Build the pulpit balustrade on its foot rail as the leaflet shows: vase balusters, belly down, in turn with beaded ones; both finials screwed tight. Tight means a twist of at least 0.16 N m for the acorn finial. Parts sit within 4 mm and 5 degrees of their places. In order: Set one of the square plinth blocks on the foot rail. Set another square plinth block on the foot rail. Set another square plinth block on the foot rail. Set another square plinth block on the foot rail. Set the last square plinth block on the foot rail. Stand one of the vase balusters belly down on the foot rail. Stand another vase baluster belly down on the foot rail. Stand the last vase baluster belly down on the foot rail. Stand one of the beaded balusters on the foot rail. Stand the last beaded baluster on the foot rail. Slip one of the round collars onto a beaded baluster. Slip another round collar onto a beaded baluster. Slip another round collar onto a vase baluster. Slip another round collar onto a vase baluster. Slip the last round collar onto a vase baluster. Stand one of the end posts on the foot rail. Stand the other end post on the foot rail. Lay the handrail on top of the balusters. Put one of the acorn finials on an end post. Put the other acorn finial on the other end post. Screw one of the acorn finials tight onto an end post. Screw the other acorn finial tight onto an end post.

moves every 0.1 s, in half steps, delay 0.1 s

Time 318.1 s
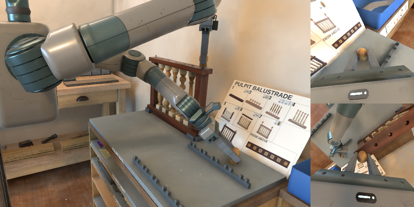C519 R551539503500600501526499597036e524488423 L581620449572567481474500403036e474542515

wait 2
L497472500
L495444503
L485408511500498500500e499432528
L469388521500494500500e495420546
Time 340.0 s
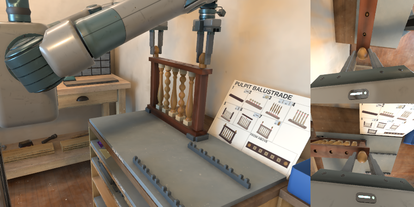C519 R551539503500600500552500414048e520480424 L501540590500600501437501422047e418491583

R497500497501362498500 L498498499498362499500
R498498496500362500500e506520508 L497498497500360500500e508488488
R497498497500362500500 L498498496500360500500
R498498496500362500500 L498496496500360500500
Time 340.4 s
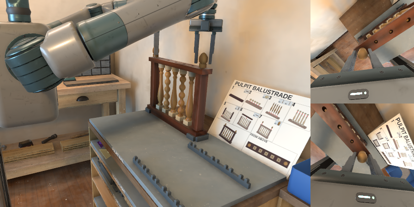C519 R551539503500600500598500480048e522484423 L501540590500600500515500401047e417489582

R498500496500360500500 L498498496500362500500
R500500497500360500500 L497496497500362500500
R498500499500362500500 L497498497500362500500e508482488
R497498497500362500500 L497498497500362500500
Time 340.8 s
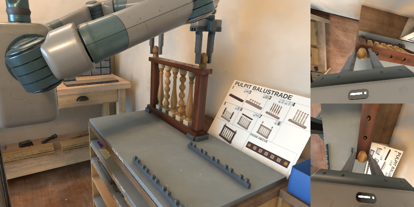C519 R551539503500600500580500560048e523487423 L501540590499600500583500445047e417487581

R497498497500362500500 L498498496500362500500
R498498496500362500500 L498496496502362501500
R498498496500362500500e502514513 L500498497502360501500
R500498497500362500500 L500496497500360500500
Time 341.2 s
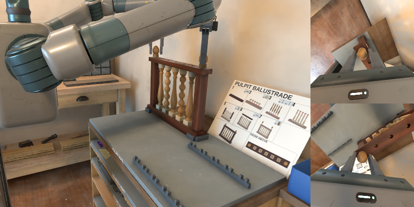C519 R551539503500600500510500599048e524490423 L501540590499600499597501524047e417483580

R498498496500362500500 L498498496500360500500
R497498497500366500500 L497498497500366500500
R497498497500402500500 L498498496500404500500
L497496497500448500500
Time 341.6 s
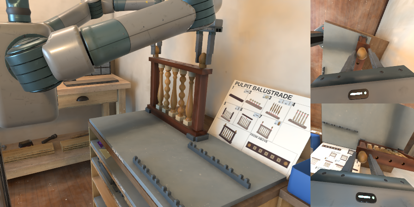C519 R551539503499600500442500581048e525492424 L501540590500600499556501583047e417480578

R498500496501482498500
R498498496501496498485 L498498496500496500485
hold
hold
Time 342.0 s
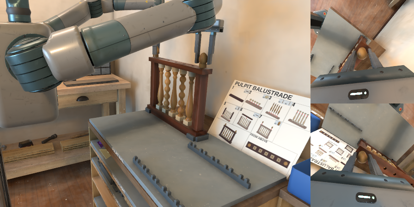C519 R551540503500600500418500558037e525493424 L501540590500600499526501597037e416479578

hold
R497498497500506500495 L498498499500506500495
R497498497500542500500 L498498499500542500500
R497498497500586500500 L497498497500586500500
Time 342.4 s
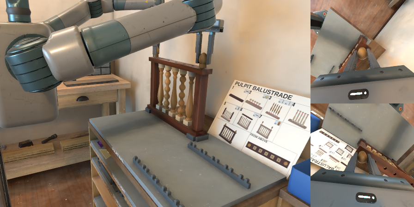C519 R551540503500600500420500560037e525493424 L501540590500600499528501596037e416479578

R497498497500620500500e493488508 L497498497500620500500
R497498497500634500500 L497498497501634498500
R498498496500638500500 L497498497500638500500e511518502
R498498496500640500500 L497498497501640498500
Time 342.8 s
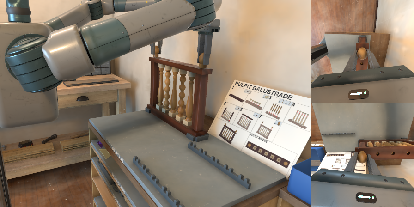C519 R551540503500600500476500597037e525491423 L501540590499600499583501556037e417482579

R498498496500640500500 L500498497500640500500
R498498496500640500500 L500498497500638500500
R498498496500638500500 L500498497500638500500
R498498496500638500500e491484511 L498498496501638498500
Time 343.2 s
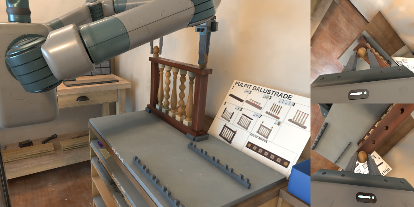C519 R551540503500600500556500583037e524489423 L501540590499600500597501476037e417485580

R498498496500638500500 L497498497501640498500
R497498497500640500500 L497498497500640500500
R497498497500640500500 L498498499500640500500e510514501
R498498496500638500500 L500498497500638500500
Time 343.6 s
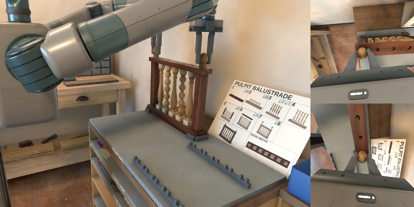C519 R551540503500600500599500514037e522485423 L501540590500600501547501412037e417488582

R498498496500638500500 L500498497500638500500
R498498496500638500500 L498498496500638500500
R497498497500640500500e487482512 L498498496500638500500
R498498496500640500500 L498498496500640500500
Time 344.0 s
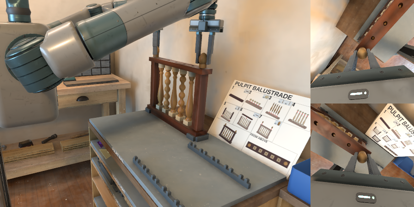C519 R551540503500600499577500437037e521483423 L501540590500600500467500406037e417490583

R497498497501638498500 L498498496500640500500
R497498497501638498500 L498498496501640498500
R497498497500638500500 L500498497501638498500e508512499
R498498496500640500500 L500498497500638500500
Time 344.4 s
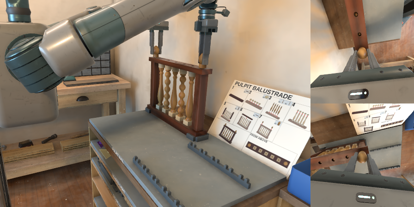C519 R551540503500600500505500400037e519479423 L501540590500600500408500461037e418493584

R498498496500640500500 L500498497500638500500
R500498497500638500500 L498498496501640498500
R498498496500638500500e482480518 L498498496501640498500
R498498496500638500500 L498498496500638500500
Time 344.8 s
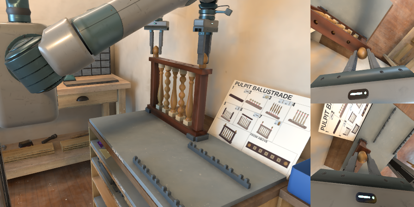C519 R551540503500600500430500429037e517475424 L501540590500600500409501542037e418495584

R498498496500640500500 L500498497500638500500
R498498496500634500500 L498498496500634500500e512506495
R498498496500598500500 L498498496500598500500
hold
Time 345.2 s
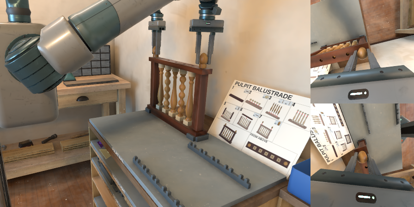C519 R551540503500600500400500502037e513470425 L501540590500600499468501595037e419496584

L498498496500518500500
hold
hold
R498498496500500500511 L500498497500500500510
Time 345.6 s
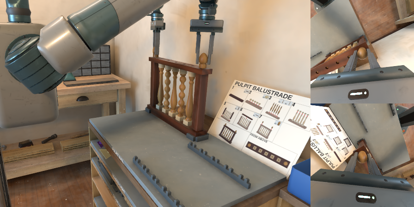C519 R551540503500600500401500516037e512469426 L501540590500600499481501598037e419496584

hold
R498498496500496500500 L497498497500494500500
R500498497500460500500 L497498497500458500500
R500498497500414500500 L498498496501414498500
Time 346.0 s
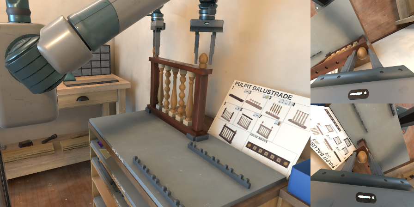C519 R551540503500600500401500514048e512469426 L501540590500600499479501598047e419496584

R497498497500380500500 L500498497501380498500
R498498496500366500500 L498498496500366500500
R498500496500362500500 L498498496500362500500
R500498497501362498500 L498496496500362500500e507486492
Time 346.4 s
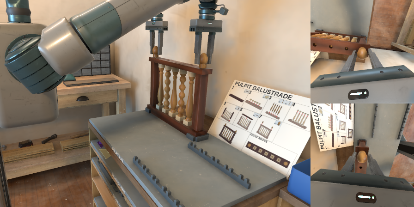C519 R551540503500600500415499448048e515473425 L501540590500600500422501562047e418496584

R498500496500362500500 L498496496500362500500
R498498496500362500500 L497496497500362500500
R498498496500362500500e512526505 L498498496500360500500
R500498497500362500500 L500498497500360500500
